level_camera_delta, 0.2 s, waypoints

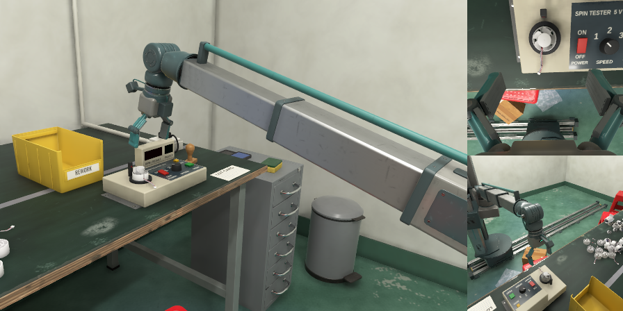R -209 309 1018, -19 97 13, 57 0 82, 96. Base. Camera 473, 1 31 95, 100 -5 0

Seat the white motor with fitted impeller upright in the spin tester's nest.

R502498499500500500500 B500500500
